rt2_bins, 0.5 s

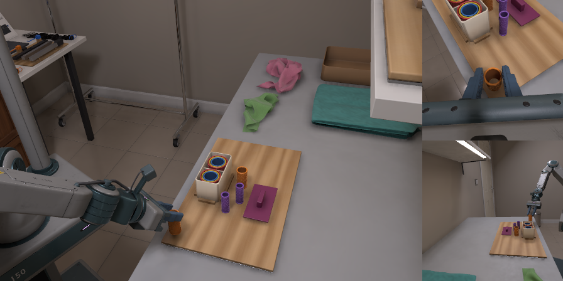R 373 248 88, 8 73 -68, 99 -11 1, 30. Camera 877 -156 761, -55 60 -59, 76 65 -4

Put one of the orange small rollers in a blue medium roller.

0 122 169 174 127 128 68 199
